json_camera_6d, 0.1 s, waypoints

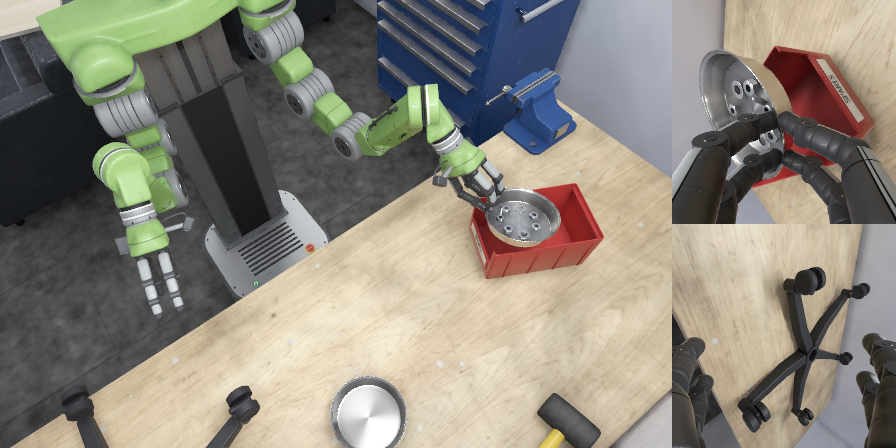R -318 137 910, 26 94 21, 32 12 -94, 126, tips 18 -74 147, 18 74 147, -18 74 147, -18 -74 147. L 325 -51 1021, 61 72 33, -52 5 85, 0, tips 19 2 144, 18 -10 147, -18 -8 147, -18 5 145. Camera 1037, -8 -53 -84
{"right": {"position": [-0.318, 0.137, 0.910], "rotation": [0.912, -0.311, 0.267, 0.316, 0.118, -0.941], "gripper": 0.126, "thumb": [0.018, -0.074, 0.147], "index": [0.018, 0.074, 0.147], "middle": [-0.018, 0.074, 0.147], "ring": [-0.018, -0.074, 0.147]}, "left": {"position": [0.325, -0.051, 1.021], "rotation": [-0.594, 0.697, -0.402, -0.520, 0.048, 0.853], "gripper": 0.000, "thumb": [0.019, 0.002, 0.144], "index": [0.018, -0.010, 0.147], "middle": [-0.018, -0.008, 0.147], "ring": [-0.018, 0.005, 0.145]}}

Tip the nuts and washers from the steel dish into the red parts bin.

{"right": {"position": [-0.319, 0.137, 0.911], "rotation": [0.908, -0.322, 0.269, 0.323, 0.124, -0.938], "gripper": 0.126, "thumb": [0.018, -0.074, 0.147], "index": [0.018, 0.074, 0.147], "middle": [-0.018, 0.074, 0.147], "ring": [-0.018, -0.074, 0.147]}, "left": {"position": [0.381, -0.061, 1.027], "rotation": [-0.505, 0.744, -0.437, -0.553, 0.110, 0.826], "gripper": 0.000, "thumb": [0.017, -0.017, 0.133], "index": [0.019, 0.033, 0.114], "middle": [-0.017, 0.032, 0.116], "ring": [-0.017, -0.030, 0.121]}}
